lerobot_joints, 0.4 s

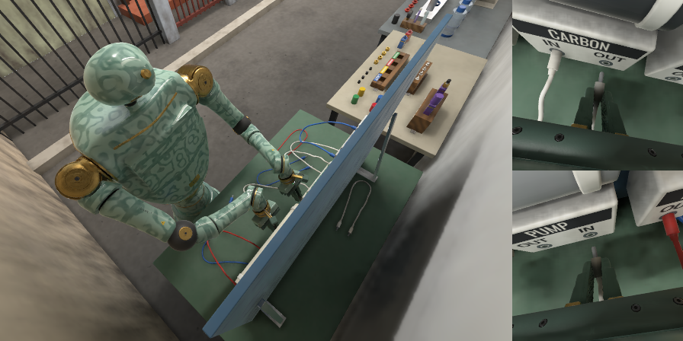R joints 64 -3 -100 68 58 -84 119, 498 50 855, 49 -5 -87, -12 -99 -1, 13. L joints 18 21 -23 95 39 -85 43, 514 226 858, 50 -4 -87, -11 -99 -1, 13. Torso joints 415. Base. Camera 647 -221 1859, -32 40 -86, 84 55 -6
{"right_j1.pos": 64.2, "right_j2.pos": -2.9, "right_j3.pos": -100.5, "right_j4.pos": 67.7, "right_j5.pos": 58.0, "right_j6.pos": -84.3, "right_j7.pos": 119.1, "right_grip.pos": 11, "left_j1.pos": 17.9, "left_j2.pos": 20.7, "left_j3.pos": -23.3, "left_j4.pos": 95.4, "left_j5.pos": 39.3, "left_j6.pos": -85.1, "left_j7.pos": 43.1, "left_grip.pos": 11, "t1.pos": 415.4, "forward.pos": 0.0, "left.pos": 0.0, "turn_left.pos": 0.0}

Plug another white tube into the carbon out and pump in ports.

{"right_j1.pos": 64.7, "right_j2.pos": -4.2, "right_j3.pos": -99.4, "right_j4.pos": 61.9, "right_j5.pos": 57.9, "right_j6.pos": -80.2, "right_j7.pos": 113.8, "right_grip.pos": 0, "left_j1.pos": 21.8, "left_j2.pos": 18.9, "left_j3.pos": -24.1, "left_j4.pos": 90.0, "left_j5.pos": 38.9, "left_j6.pos": -83.6, "left_j7.pos": 41.6, "left_grip.pos": 0, "t1.pos": 415.4, "forward.pos": 0.1, "left.pos": -0.1, "turn_left.pos": 0.0}
